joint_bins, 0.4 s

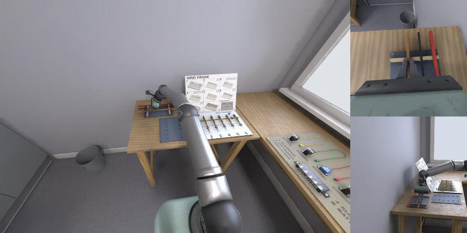R joints -2 71 26 38 11 64 94, 761 258 882, 4 58 -82, 100 0 5, 7. Torso joints 484. Base. Camera 14 140 1500, 72 -9 -69, -12 -99 0

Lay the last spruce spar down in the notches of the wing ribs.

129 118 128 131 129 134 132 0 128 128 128 128
